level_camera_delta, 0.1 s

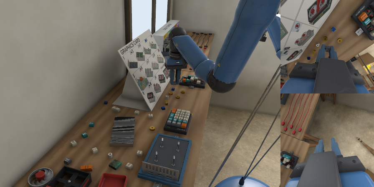R 599 372 1317, -10 82 56, 98 0 18, 28. L 166 487 1051, 0 100 0, 99 0 16, 17. Base. Camera 564, 0 47 88, 100 0 0

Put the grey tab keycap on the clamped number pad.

R500500500 L524500559500519500495 B500500500
